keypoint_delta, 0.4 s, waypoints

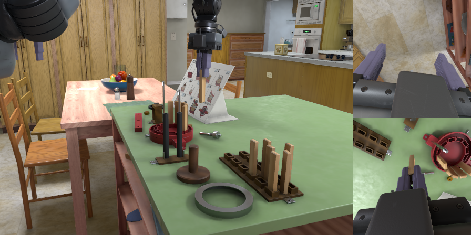R 82 123 964, -6 99 -10, -84 0 54, 8. L -545 82 1132, 0 100 0, 98 0 -20, 94. Base. Camera 380, 0 27 96, 100 0 0

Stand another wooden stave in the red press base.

R452502553483500504504500504 L500500500 B500500500
